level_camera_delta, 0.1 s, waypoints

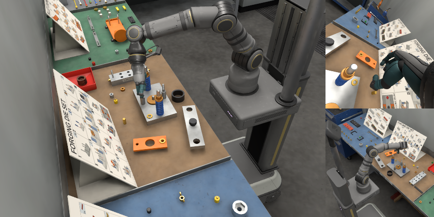R -108 671 794, 6 100 -8, -8 -7 -99, 20, tips 14 17 92, 14 62 92, 5 37 62. Base. Camera 825, -4 69 73, 100 5 0

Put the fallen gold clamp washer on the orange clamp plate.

R504515503503483505501t500499500i500500500m500500500 B499500500
